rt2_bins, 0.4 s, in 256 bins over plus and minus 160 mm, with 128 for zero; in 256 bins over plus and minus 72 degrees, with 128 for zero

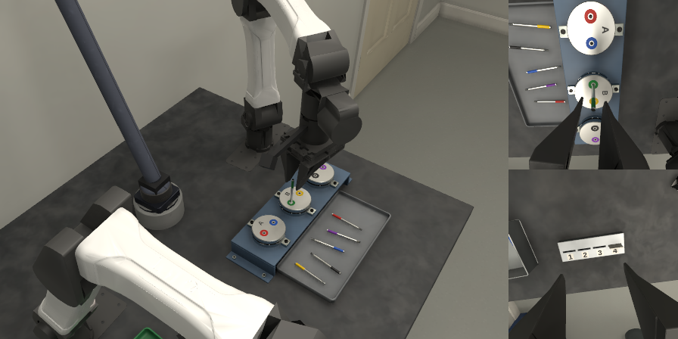R 399 -294 118, -4 2 -100, 0 100 2, 75. L 243 127 116, 0 0 -100, -96 30 0, 26. Camera 529 -473 780, -38 61 -69, 85 53 0

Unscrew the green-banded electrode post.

0 128 128 128 128 128 128 0 127 129 128 128 128 51 168
